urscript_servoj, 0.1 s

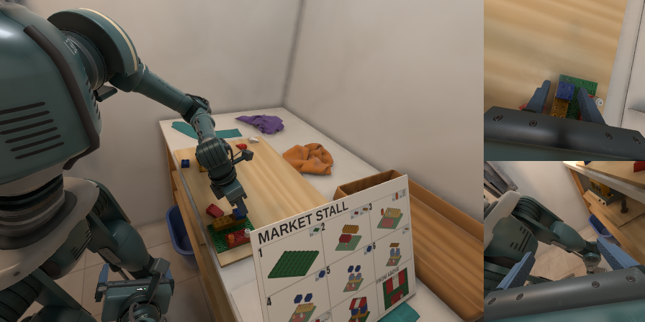R joints 3 37 -43 109 -86 75 -67, 191 -40 851, -48 77 -42, 87 36 -35, 110. L joints 41 39 -69 120 28 -100 -81, 404 168 883, 35 19 -92, 51 -86 2, 49. Torso joints 464. Base. Camera 413 -305 1361, -2 82 -57, 99 8 8
servoj([0.0542, 0.6528, -0.7580, 1.9051, -1.4962, 1.3152, -1.1634]) # right
rq_move(0) # right
servoj([0.7161, 0.6763, -1.2064, 2.0912, 0.4934, -1.7425, -1.4124]) # left
rq_move(140) # left
set_torso([0.464])
set_base([0.000, 0.000, 0.0000])

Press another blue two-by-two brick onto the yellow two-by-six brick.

servoj([0.6980, 0.7568, -1.1368, 2.1498, 0.5399, -1.8023, -1.3201]) # left
set_base([0.000, 0.000, -0.0002])
